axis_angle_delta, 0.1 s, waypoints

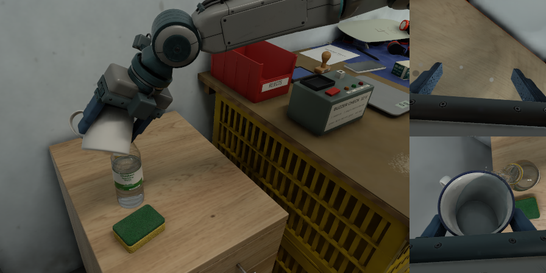R 529 -780 243, 50 -29 -82, -85 2 -52, 81. L 711 237 438, 45 0 -89, 44 -87 22, 110. Camera 658 -304 569, -47 -66 -58, -83 55 5

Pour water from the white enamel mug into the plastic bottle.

right position: 0.1 0.2 0.6; rotation: 0.75 -0.66 0.00 4.0; gripper: 7.1
left position: 0.0 0.0 0.0; rotation: -0.90 -0.43 0.05 0.1
